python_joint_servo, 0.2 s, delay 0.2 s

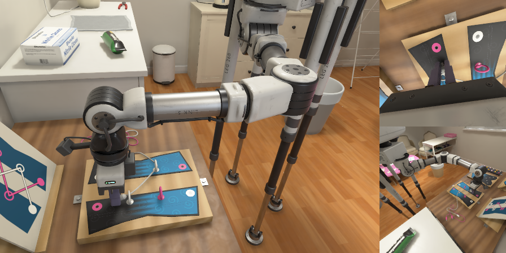R joints -44 90 91 83 89 87 -1, 829 23 42, 2 -2 -100, -61 -79 0, 10. Torso joints 591. Base. Camera 1027 369 505, -64 -50 -58, -65 76 6
arm.servo_j([-0.771, 1.577, 1.594, 1.449, 1.559, 1.522, -0.018])
arm.gripper.move(0.010)
torso.move(0.591)
base.move(0.000, 0.000, 0.000)

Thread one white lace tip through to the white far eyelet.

arm.servo_j([-0.803, 1.531, 1.536, 1.525, 1.554, 1.416, 0.187])
arm.gripper.move(0.001)
